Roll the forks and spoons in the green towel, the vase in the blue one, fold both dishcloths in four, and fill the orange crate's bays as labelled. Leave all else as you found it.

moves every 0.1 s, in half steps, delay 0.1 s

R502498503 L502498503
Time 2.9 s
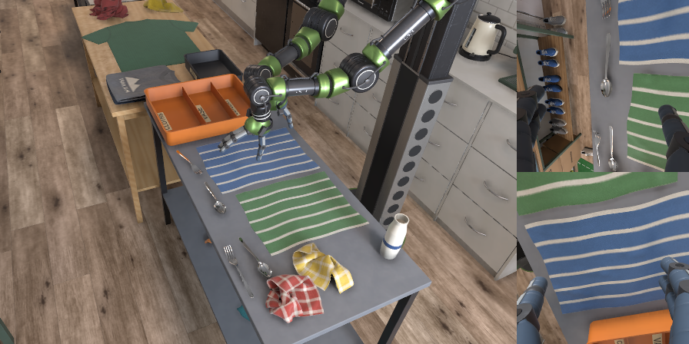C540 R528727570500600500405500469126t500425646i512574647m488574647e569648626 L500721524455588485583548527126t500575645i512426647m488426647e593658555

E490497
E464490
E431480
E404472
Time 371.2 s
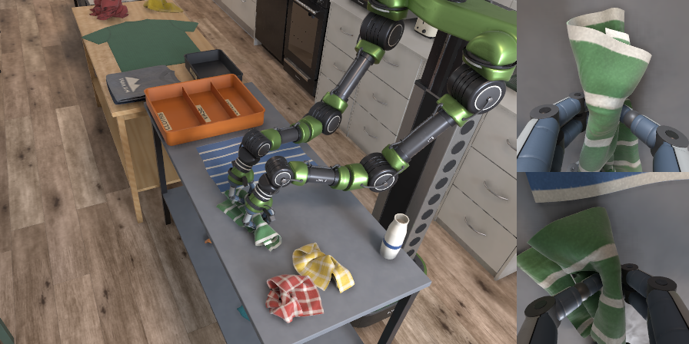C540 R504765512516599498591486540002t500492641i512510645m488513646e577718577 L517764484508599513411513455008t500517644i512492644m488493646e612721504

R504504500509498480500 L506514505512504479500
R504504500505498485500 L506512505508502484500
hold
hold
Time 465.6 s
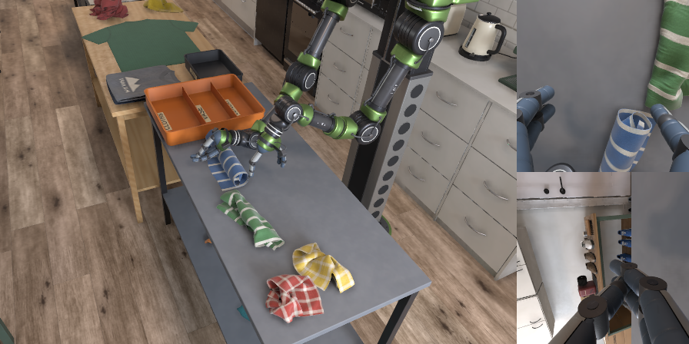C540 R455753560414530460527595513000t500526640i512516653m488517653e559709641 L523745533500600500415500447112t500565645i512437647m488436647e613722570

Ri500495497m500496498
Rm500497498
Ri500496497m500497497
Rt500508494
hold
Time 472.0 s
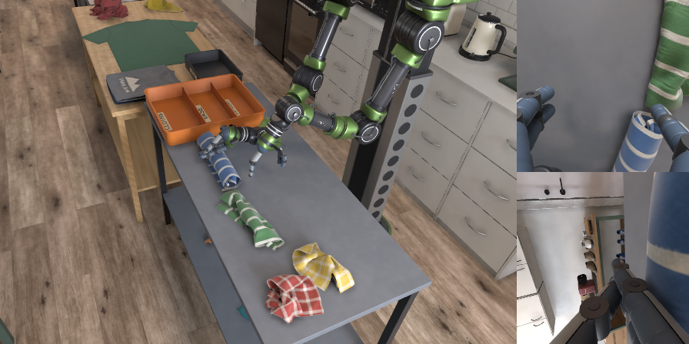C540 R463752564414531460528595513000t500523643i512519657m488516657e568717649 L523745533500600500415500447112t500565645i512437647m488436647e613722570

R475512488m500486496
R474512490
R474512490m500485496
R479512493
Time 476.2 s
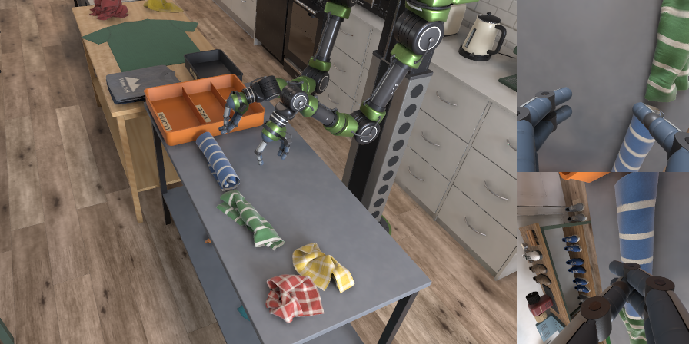C540 R480730575444579474573562530000t500528639i512516650m488516650e577722659 L526734535500600500416500447069t500543646i512457647m488457647e612721570

R546490525517500468500 L507486503t500501500i500502500m500502500
R546490525514500469500i500498499 L507486503m500501500
R546490525514500469500 L506486505
R546490525514500469500t500507495 L508486506
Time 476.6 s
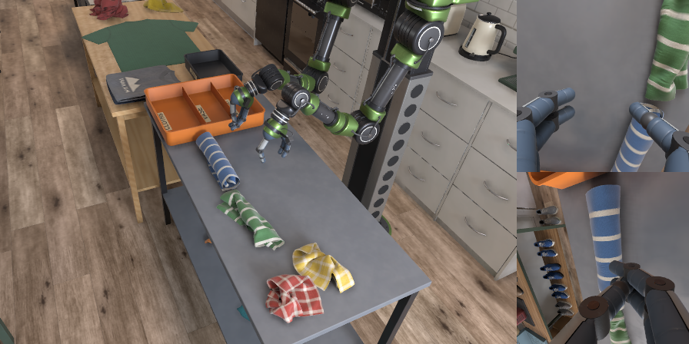C540 R488729580460590482583544535000t500528639i512516650m488516650e576721657 L527732535500600500416500447064t500541645i512460647m488460647e612721570

R546490525515500467500i500498500 L508486506
R544492524515500467500 L507486503
R544492524515500467500t500505496 L507486503
R544492524515500467500 L507486503
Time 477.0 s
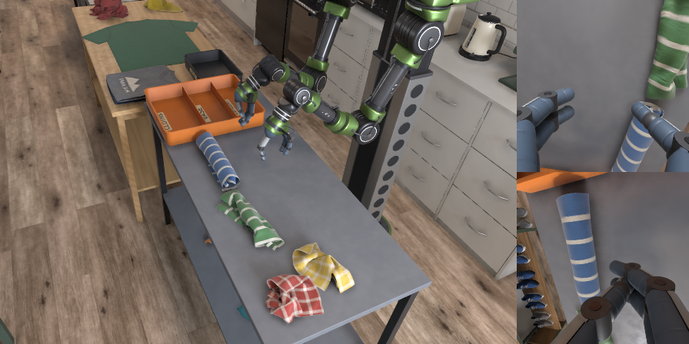C540 R496728584479597490589524538000t500529639i512516650m488516650e573720654 L528730536500600500416500447066t500542646i512459647m488459647e611721570

R544490524516500470500 L507486503
R537492521512500475500 L506490505
R523496513t500506495
R510498507503500493500t500505496 L503496503
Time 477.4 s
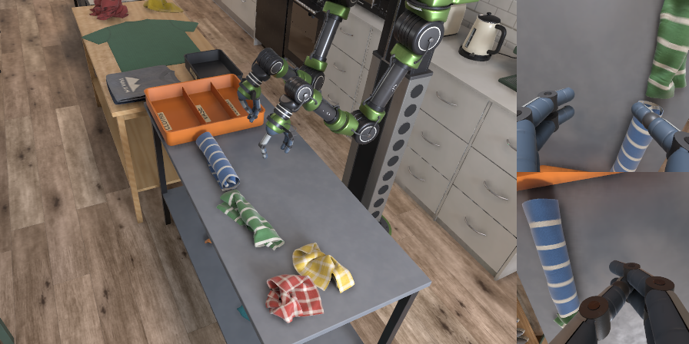C540 R504727588497600499592503539000t500528639i512516651m488516650e570718651 L529728536500600500416500447066t500542646i512459647m488459647e611721570

Rt500506496
R502498501
hold
Rt500501499i500502500m500502500
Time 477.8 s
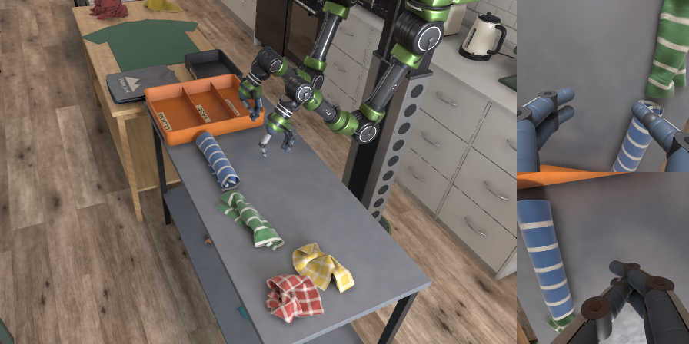C540 R505727589500600500592500539000t500528639i512516651m488516650e569718651 L529727537500600500415500447066t500542646i512459647m488459647e611721570

Rt500475512i500518501m500518501
Rt500443518i500541499m500541499
Rt500412513i500556494m500556494
Rt500404507i500550494m500555493
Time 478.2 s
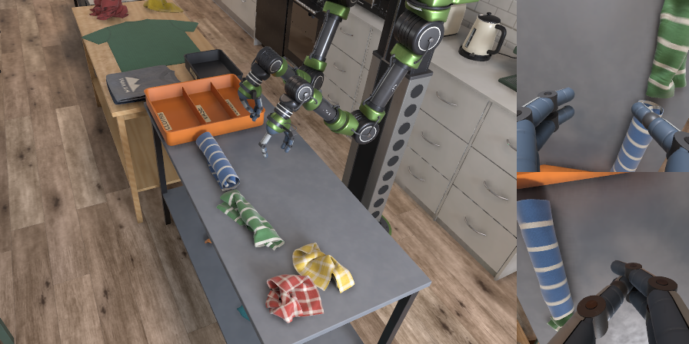C540 R505727589500600500592500539000t500524641i512521651m488520650e569718651 L529727537500600500415500447066t500542646i512459647m488459647e611721570

Rt500444492i500531491m500532491
Rt500472491i500514496m500514496
Rm500505499
Rt500493497i500502501m500500501
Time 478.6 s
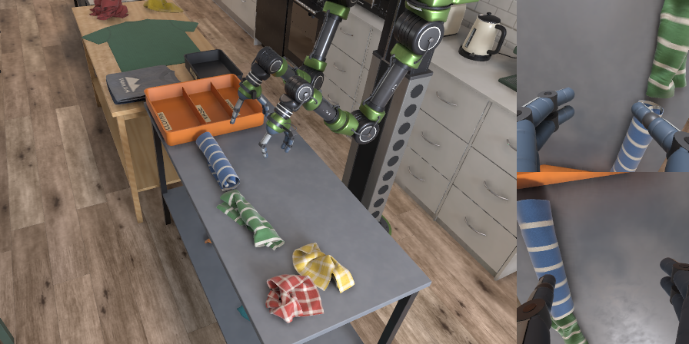C540 R505727589500600500592500539126t500431649i512574644m488576644e569718651 L529727537500600500415500447066t500542646i512459647m488459647e611721570

Ri500499502 B500502500
Rm500498501 B500507500
Ri500498501m500499501 B500515500
Rm500499501 B499524499
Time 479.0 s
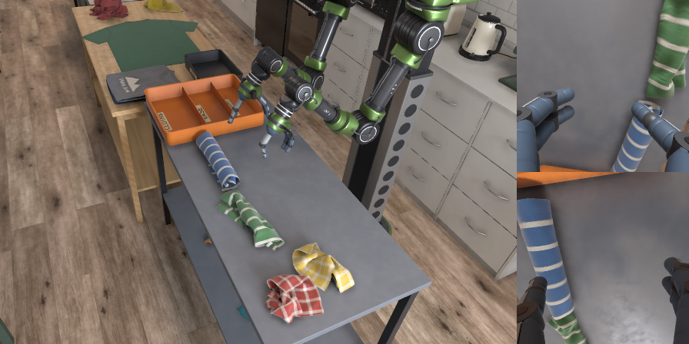C540 R506727588500600500592500539126t500424646i512576645m488576644e570718649 L530727536500600499415500447066t500542646i512459647m488459647e612721569

Rm500499501 B499532499
Rm500499501 B499539500
Rt500501500i500499501 L504500495 B499545500
Rm500499501 B499551499
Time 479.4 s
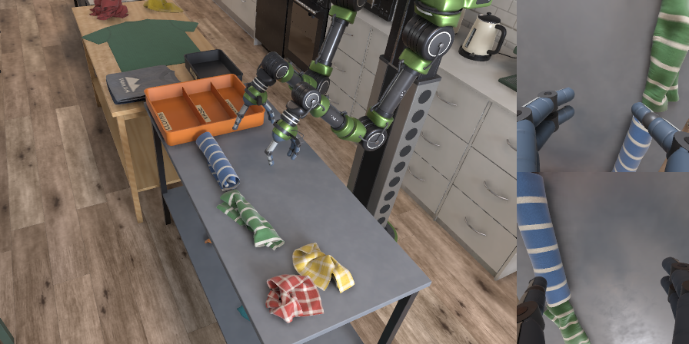C540 R511727576500600500592500539126t500424646i512575646m488575646e576718638 L535727524500600499415500447066t500542646i512459647m488459647e617721557

B499556499
Rt500500499 B499559499
B498562499
B498565499
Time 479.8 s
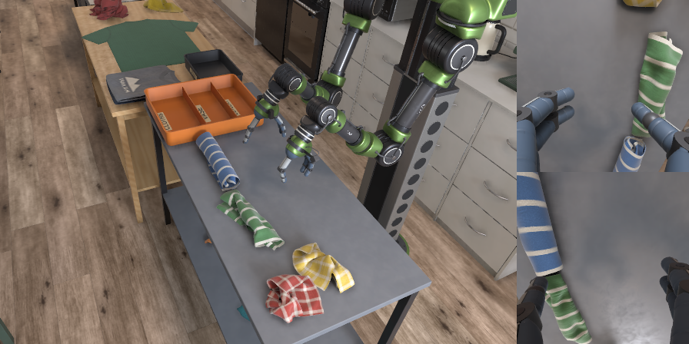C540 R521727555500600500592500539126t500425646i512574647m488574646e586718616 L545727503500600500415500447066t500542646i512459647m488459647e627721535

B498567499
B499567499
B499565499
B498563499
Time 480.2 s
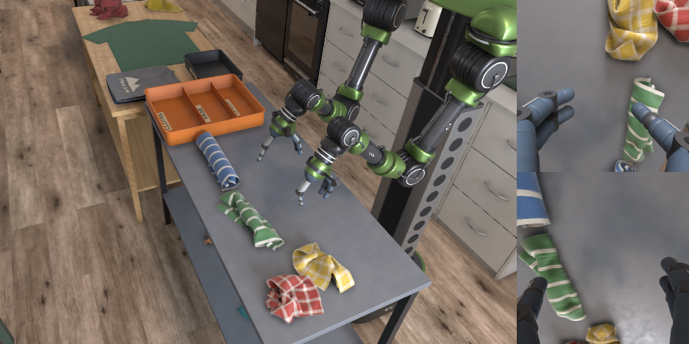C540 R534727529500600500592500539126t500425645i512574647m488574646e599718590 L558727476500600500415500447066t500542646i512459647m488459647e640721509

B498561499
B499557499
B499552500
B499547500
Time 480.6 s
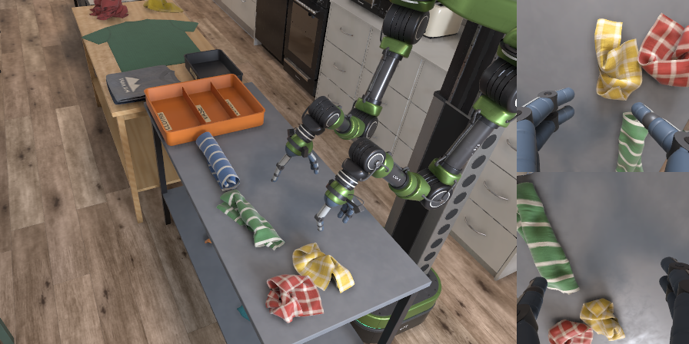C540 R546727504500600500592500538126t500425645i512574647m488574646e610718566 L569727452500600500415500447066t500542646i512459647m488459647e651721485

B499541499
B499534499
B499526500
B500518500
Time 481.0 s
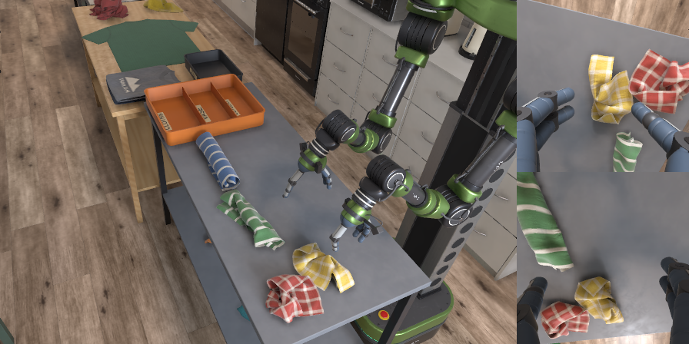C540 R553727488500600501592500538126t500425645i512574647m488574646e618718549 L577728435500600500415500448066t500542646i512459647m488459647e659721468

B500511500
hold
hold
hold
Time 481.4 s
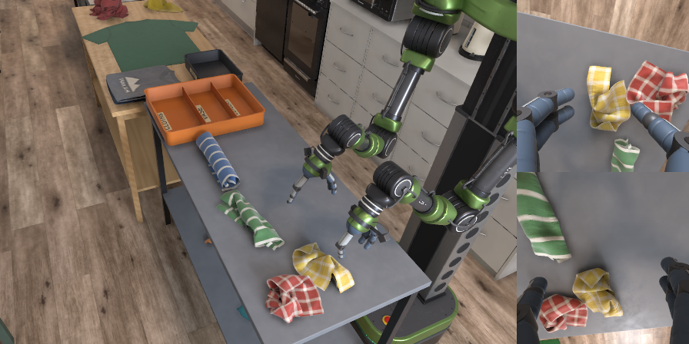C540 R556727483500600500592500538126t500425645i512574647m488574646e620718544 L579727430500600500415500448066t500542646i512459647m488459647e661721463

hold
hold
R501510513496500498500t500503500i500498500m500497500 L486518516509502504500t500498500i500502500m500502500
R497522527493502497500t500512500i500489500m500489500 L468538532517502510500t500495500i500505500m500505500
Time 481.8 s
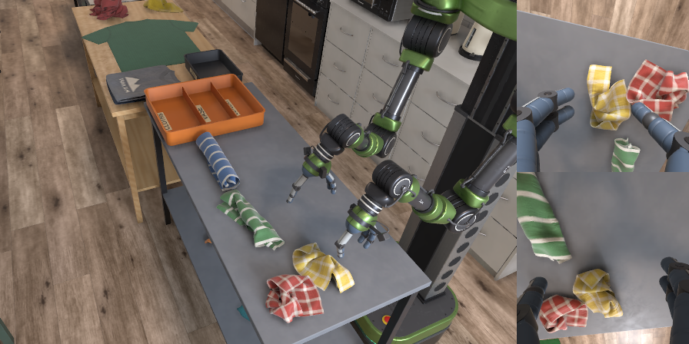C540 R555727483500600500592500538126t500425645i512574647m488574646e620718544 L579727431500600500415500448066t500542646i512459647m488459647e661721463

R494530539491502496500t500513500i500488500m500488500 L456552544523504512500
R492532542489502495500t500512500i500489500m500489500 L455554548525504513500m500503500
R493532541489502495500t500512500i500490500m500489500 L455554548525504513500t500486497i500511498m500511498
R493534541489502495500t500512500i500489500m500489500 L455554548527504514500t500499500i500501500m500501500
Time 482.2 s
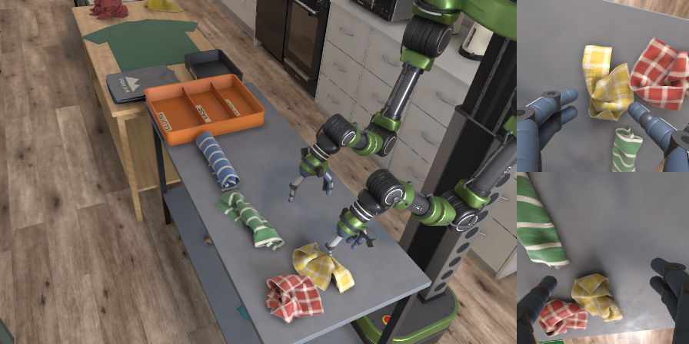C540 R554732488502600495593500537106t500438646i512562647m488561647e622720550 L572735437494599512414501449058t500538646i512464647m488463647e662722464

R494532539489502495500t500512500i500490500m500489500 L456554546527504514500
R494534539491500496500t500512500i500490500m500489500 L456556546527504514500
R494532539491500496500t500512500i500489500m500489500 L456556546525504513500
R492530538491502496500t500505500i500489500m500489500 L458552545525502513500
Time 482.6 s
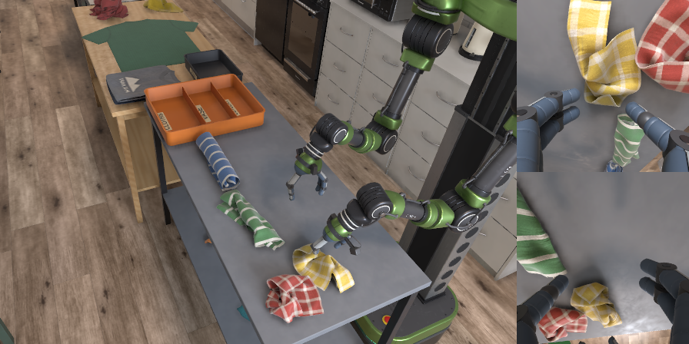C540 R553738495505599489593499537080t500453646i512550647m488549647e626722557 L564745446487595528412502452054t500536645i512465647m488465647e663722464

R497520527493502497500t500505500i500496500m500495500 L471534531
R499510513i500495500m500496500 L486516516508500506500
Rt500504500i500498500
Rt500512498i500491499m500491499
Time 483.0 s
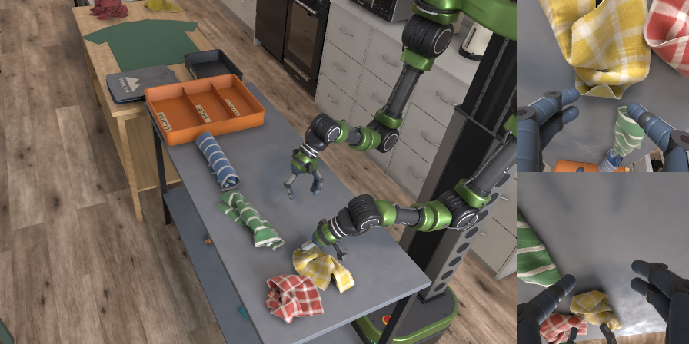C540 R552742500507598484593499536063t500460646i512541647m488540647e628724561 L557752452483591538412503453055t500537646i512465647m488465647e663722464

R502498501t500504499i500497499m500497499
Rt500497500i500499500m500501500 L502500501t500504500i500496500m500496500
Ri500502500 L499510506t500507500i500493500m500493500
L497522512
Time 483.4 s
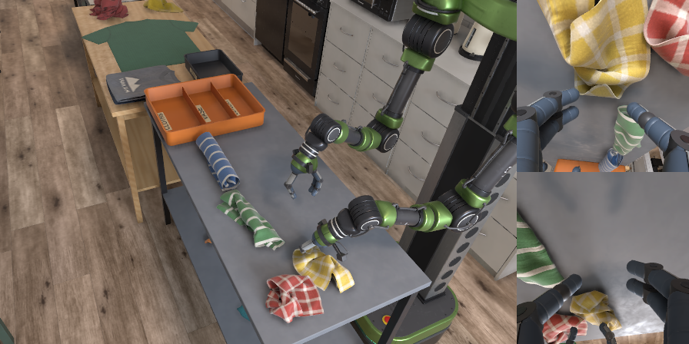C540 R552742500507598484593499536053t500466645i512536646m488535646e628724561 L557752452482591539412502453056t500537646i512464647m488464647e663722464

Rm500501500 L495530515
L495532515
L495532515
L495532515
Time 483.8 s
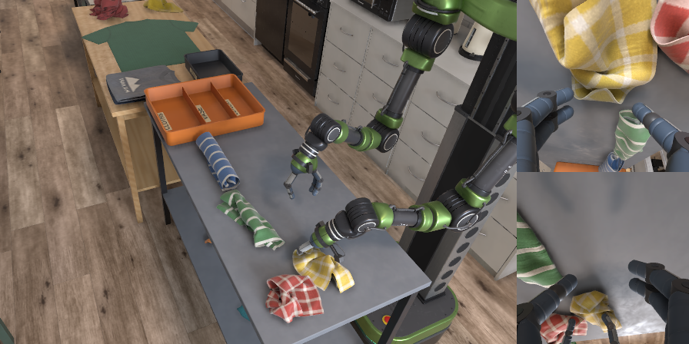C540 R552742500507598484593499536060t500461645i512537647m488538647e628724561 L557757454482591539412502453068t500543646i512458647m488458647e664722465

L495532515
L497530516
L499520513
hold
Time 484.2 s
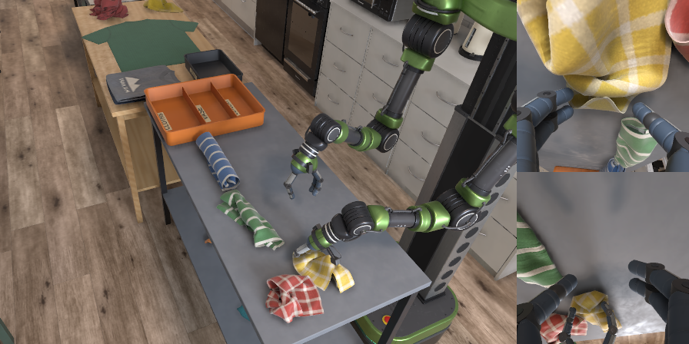C540 R552742500507598484593499536060t500461645i512537647m488538647e628724561 L555763457482591539412503453068t500543646i512458647m488458647e664722466

hold
hold
hold
hold
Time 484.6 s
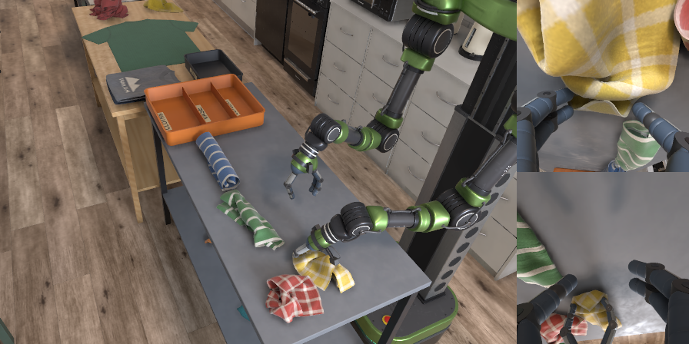C540 R552742500507598484593499536060t500461645i512537647m488538647e628724561 L555764458482591538412502453068t500543646i512458647m488458647e664722466

hold
Lt500498500i500502500m500502500
Lt500495500i500504500m500504500
Lt500499500i500501500m500501500
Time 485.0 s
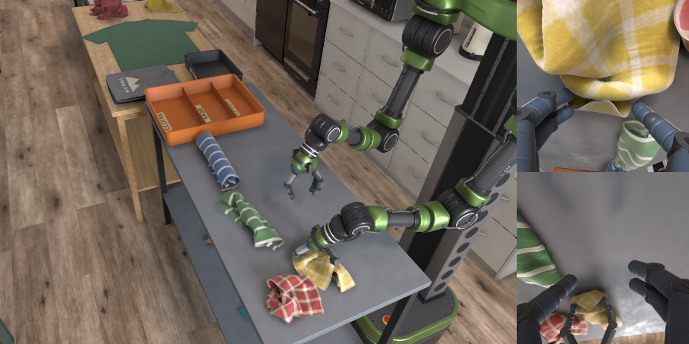C540 R552742500507598484593499536060t500461645i512537647m488538647e628724561 L555764458482591538412502453067t500543646i512459647m488459647e664722466

Lt500494499i500505499m500505499
Lt500483497i500514498m500514498
Lt500495500i500505500m500505500
Lt500493500i500506500m500506500
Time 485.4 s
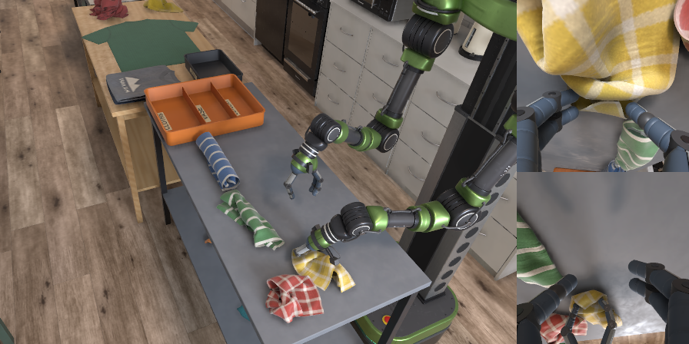C540 R552742500507598484593499536060t500461645i512537647m488538647e628724561 L555764458482591538412502453047t500531644i512468646m488468646e664722466

Lt500505501i500497501m500497501
Lt500500501i500501501m500501501
Lt500494499i500505499m500505499
Lt500482495i500514497m500514497
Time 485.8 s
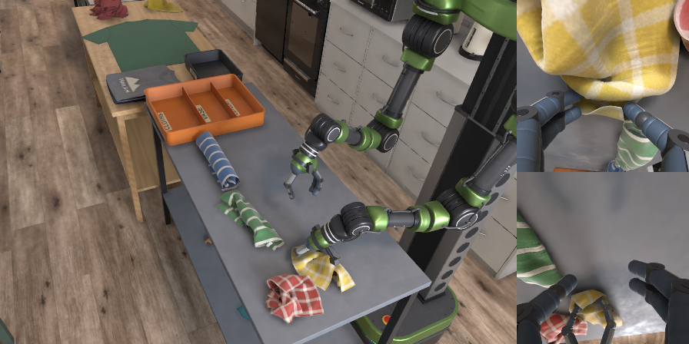C540 R552742500507598484593499536060t500461645i512537647m488538647e628724561 L555764458482591538412502453047t500532645i512468647m488468647e664722466

Lt500473490i500521494m500521494
Lt500480493i500517496m500517496
Lt500485495i500514496m500514496
Lt500497501i500505500m500505500
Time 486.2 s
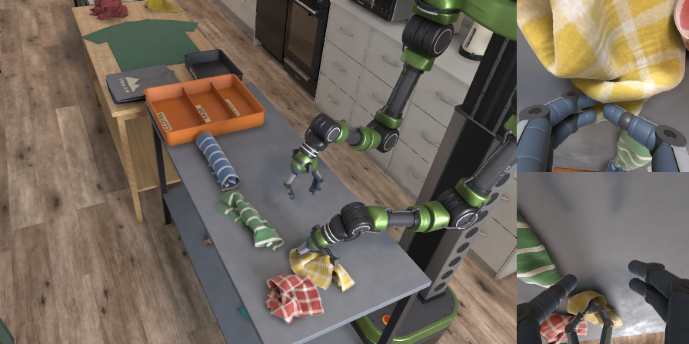C540 R552742500507598484593499536060t500461645i512537647m488538647e628724561 L555764458482591538412502453002t500507637i512488642m488488642e664722466

Lt500516509i500490505m500490505
hold
hold
hold
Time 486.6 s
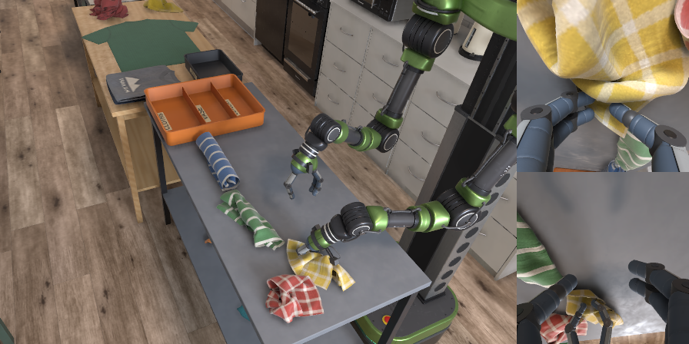C540 R552742500507598484593499536060t500461645i512537647m488538647e628724561 L555764458482591538412502453020t500518645i512482646m488482646e664722466

Lt500502500
hold
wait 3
Lt500495500i500505500m500505500
L499498502
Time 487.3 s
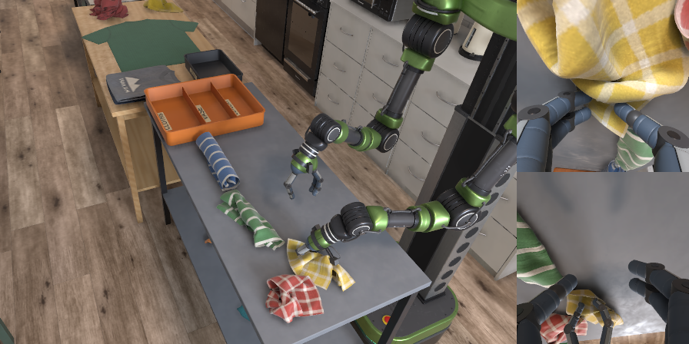C540 R552742500507598484593499536060t500461645i512537647m488538647e628724561 L555764458482591538412502453025t500522645i512480646m488480646e664722466

Lt500495500i500505500m500505500
Lt500495500i500505500m500505500
Lt500495500i500505500m500505500
Lt500495500i500505500m500505500
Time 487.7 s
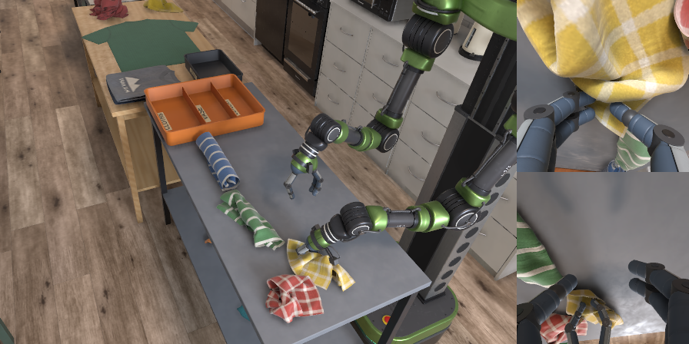C540 R552742500507598484593499536060t500461645i512537647m488538647e628724561 L555764458482591538412502453014t500516645i512485647m488485647e664722466

Lt500495500i500505500m500505500
Lt500495500i500505500m500505500
Lt500495500i500505500m500505500
Lt500495500i500505500m500505500
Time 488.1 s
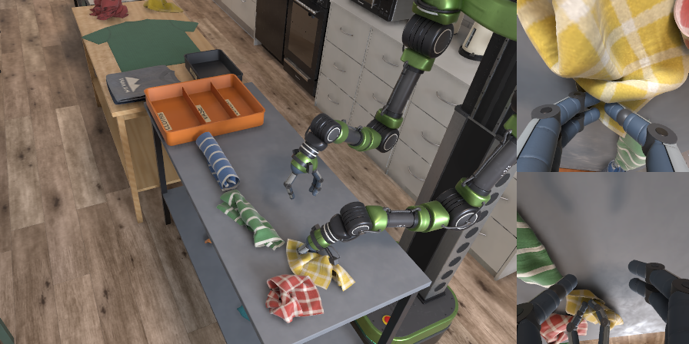C540 R552742500507598484593499536060t500461645i512537647m488538647e628724561 L555764458482591538412502453002t500510646i512491647m488491647e664722466

Lt500495500i500505500m500505500
Lt500495500i500506500m500505500
Lt500497499i500504499
Lt500486493i500512494m500511495
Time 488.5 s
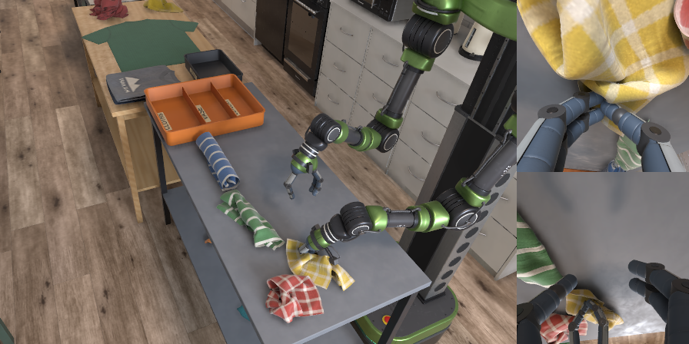C540 R552742500507598484593499536060t500461645i512537647m488538647e628724561 L555764458482591538412502453000t500506646i512494648m488495647e664722466

Lt500475484i500521488m500519489
Lt500469478i500527484m500524485
hold
Lt500472481m500521487
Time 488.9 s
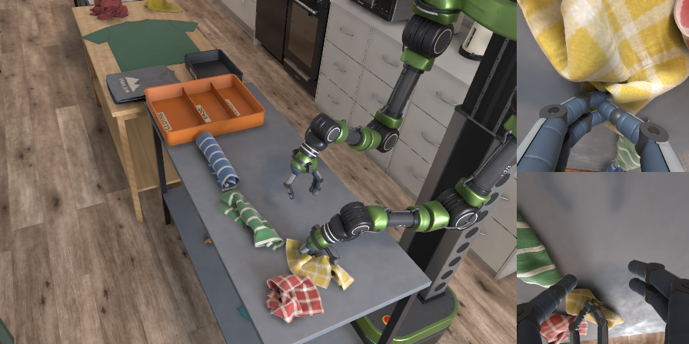C540 R552742500507598484593499536060t500461645i512537647m488538647e628724561 L555764458482591538412502453000t500502644i512496647m488500645e664722466

Lm500520488
hold
hold
L503490499t500476484i500522488m500517490
L504480495t500490493i500510494m500505496
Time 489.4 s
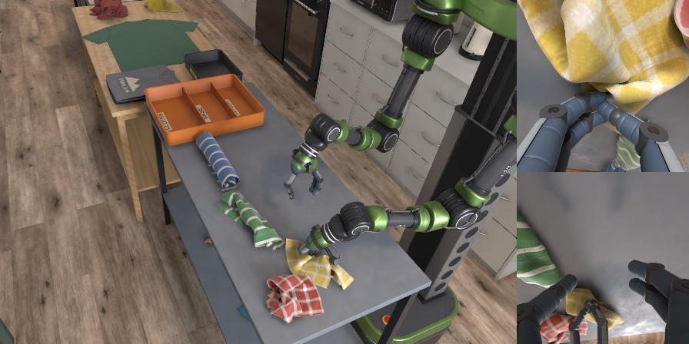C540 R552742500507598484593499536060t500461645i512537647m488538647e628724561 L555764458482591538412502453000t500502644i512496647m488501645e664722466

L505472494t500507500i500495499m500490501
L505472494t500513501i500490500m500486501
L507470490498500499500t500514502i500489501
L510470483495500498500t500507502i500495501m500494501
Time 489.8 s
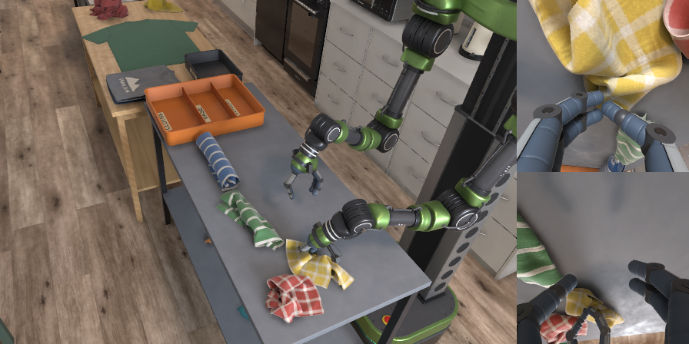C540 R552742500507598484593499536060t500461645i512537647m488538647e628724561 L556760457482591538412502453002t500510644i512490646m488491646e664722466

L516468470489498495500t500509501i500491501m500490501
L523466458484496493500t500515500i500484500m500484500
L528464447481496489500t500516500i500483500m500483500
L531462439477496488500
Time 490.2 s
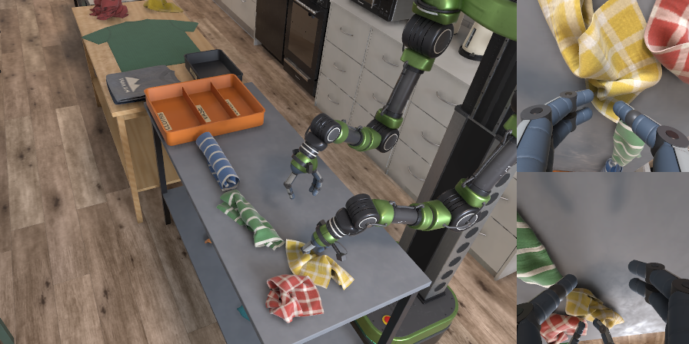C540 R552742500507598484593499536060t500461645i512537647m488538647e628724561 L558754451484594532412502452029t500524646i512478647m488478647e664722465

L531462435475496487500
L534464434475494487500t500502500
L534464434475494487500
L532464438477494488500
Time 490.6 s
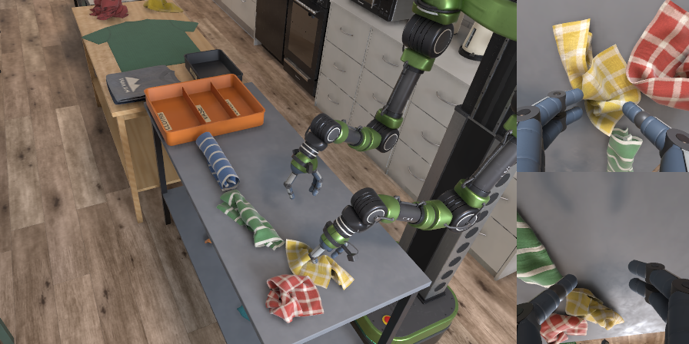C540 R552742500507598484593499536060t500461645i512537647m488538647e628724561 L564748439491598517414501449046t500532646i512469647m488469646e662721464

L521474457483496490500
hold
hold
hold
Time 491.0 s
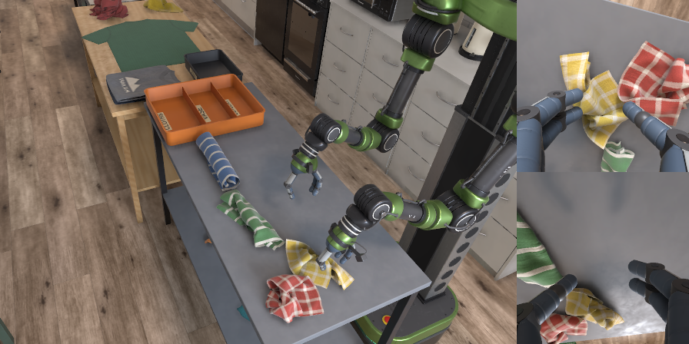C540 R552742500507598484593499536060t500461645i512537647m488538647e628724561 L567744431496600508415501447046t500532646i512469647m488469646e661721463

hold
R499504488500516496500t500505500i500495500m500495500 L506498501
R494508475500530491500 L510498498
R491512465500540489500t500505500i500495500m500495500 L513496495
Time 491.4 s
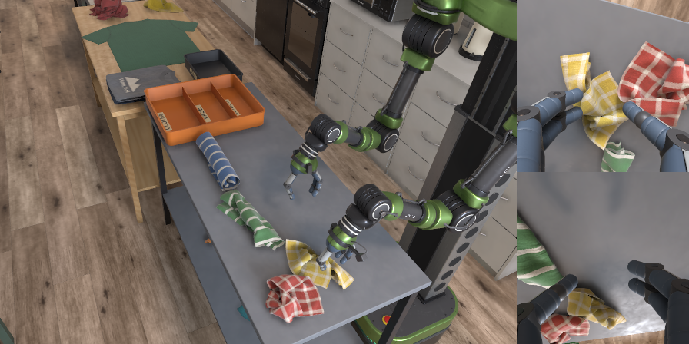C540 R552742499508598484595497531056t500463645i512535647m488536647e628724560 L568744431496600508415501447046t500532646i512469647m488469646e661721463

R490512463501544487500t500505500i500495500m500495500 L513496495
R492512464501544487500t500502500i500498500m500498500 L513496495
R492510464501544487500t500511498i500492499m500492499 L515496496
R491512465500544489500t500504499i500497499m500497499 L515496496
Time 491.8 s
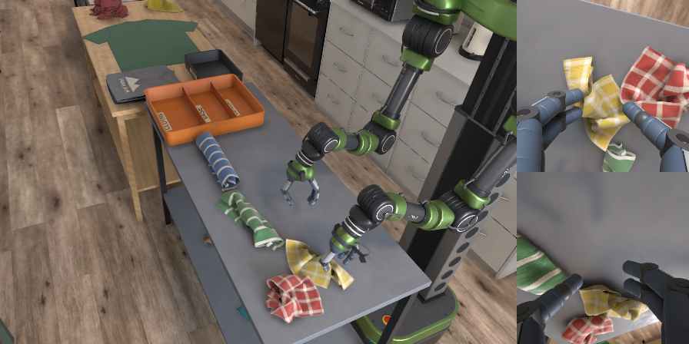C540 R550745492511598482599489505046t500468645i512531647m488531647e623722555 L570744430496600508415501447046t500532646i512469647m488469646e662721463

R489512465500544489500t500513497i500490498m500490498 L514496498
R489512465501544487500t500497501i500502501m500501501 L512496497
R492512464501544487500i500503501 L512496497
R492512464501544487500t500493502 L513496495
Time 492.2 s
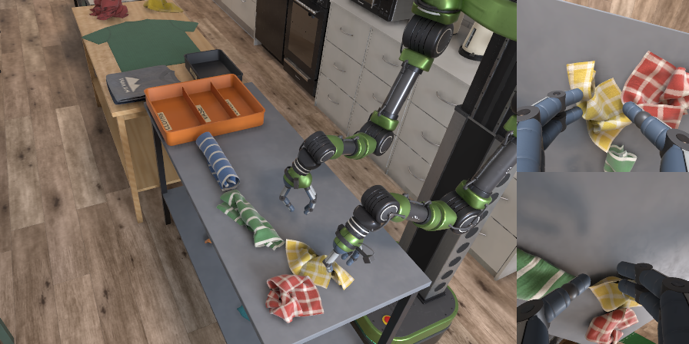C540 R548747485513597479596482478034t500475644i512526646m488526646e619719549 L572743429496600508415501447046t500532646i512469647m488469646e663722463

R491512465501544487500 L515496496
R491512465501544487500m500501500 L514496498
R492512464500544489500 L514494498
R492512464500544489500 L512494497
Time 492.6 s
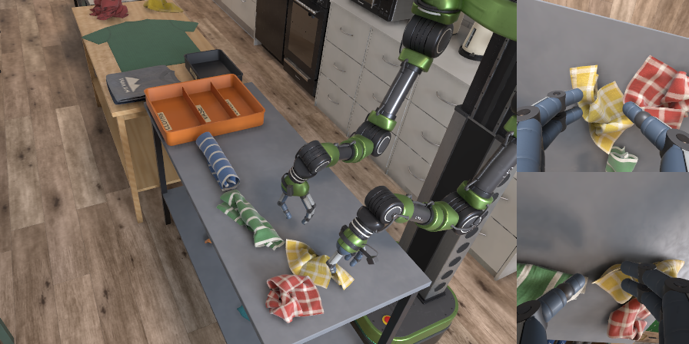C540 R546750479515596476585475453042t500470646i512529647m488529647e614715543 L574743428496600508415501447046t500532646i512469647m488469646e665722463

R491512465501544487500 L513494495
R491512465501544487500 L513496495
R491512465501544487500 L512496497
R492512468500540489500 L512496497
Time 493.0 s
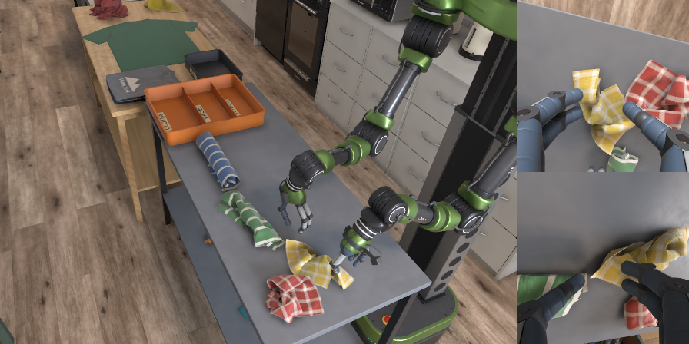C540 R544752472515595472567470432042t500470646i512529647m488529647e609710537 L576742427496600508415501447046t500532646i512469647m488469646e666722463

R493514471500534491500 L512496499
R498518475499526493500 L509498500
R502524481500518496500 L506498501
R504526486
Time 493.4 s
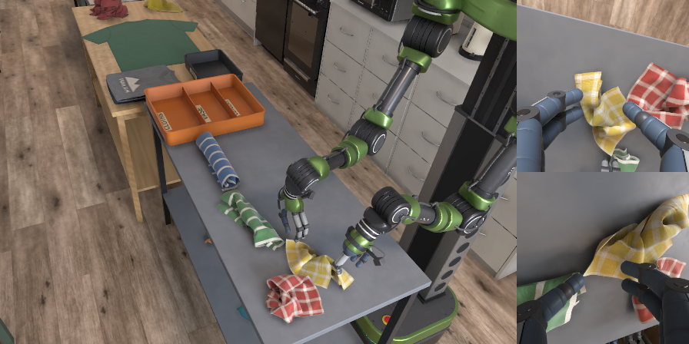C540 R543756466514594469550466420042t500470646i512529647m488529647e605705532 L578742427496600508415501447046t500532646i512469647m488469646e667723463

R505530489
R504530491
R506532492
R506530492
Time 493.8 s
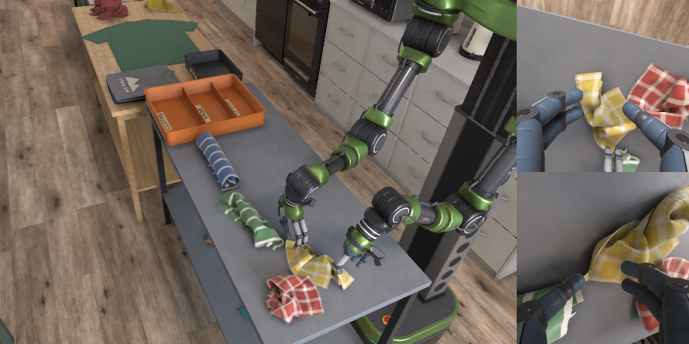C540 R544761464514594469548466419042t500470646i512529647m488529647e604704530 L578742427496600508415501447046t500532646i512469647m488469646e667723463

R508528492
R507520494
hold
hold
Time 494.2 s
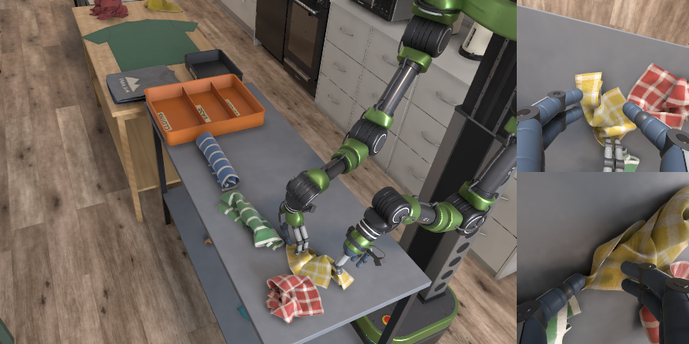C540 R545766463514594469548466419042t500470645i512529647m488529647e604703529 L578742427496600508415501447046t500532646i512469647m488469646e667723463

hold
R499498502t500495500i500504500m500504500
R498496504t500487500i500511500m500511500
Rt500485500
R498496505t500485500
